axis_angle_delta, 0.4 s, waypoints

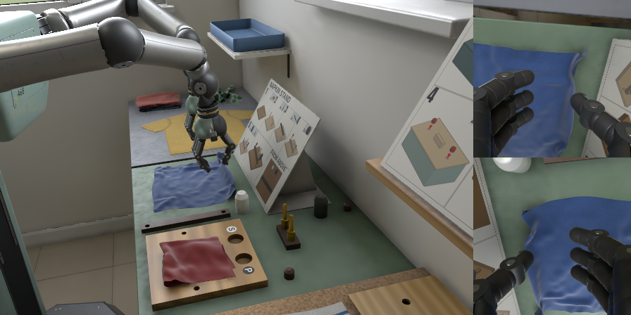R 578 64 118, 5 2 -100, -98 -21 -5, 38, tips 0 -29 145, 23 26 147, 0 27 147, -23 27 147. L 539 276 117, 5 1 -100, 98 20 5, 38, tips 0 29 145, 23 -27 147, 0 -27 146, -23 -27 147. Base. Camera 635 -1060 662, 0 90 -43, 100 -3 -6

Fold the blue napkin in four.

right position: -6.0 -1.3 0.5; rotation: -0.26 0.97 -0.01 2.8; thumb: 0.0 0.0 0.0; index: 0.0 0.0 0.0; middle: 0.0 0.0 0.0; ring: 0.0 0.0 0.0
left position: -6.0 -1.2 0.5; rotation: -0.18 0.98 0.02 2.8; gripper: 3.9; thumb: 0.0 0.0 0.0; index: 0.0 -0.1 0.0; middle: 0.0 0.0 0.0; ring: 0.0 0.0 0.0
base: 0.0 0.0 0.0
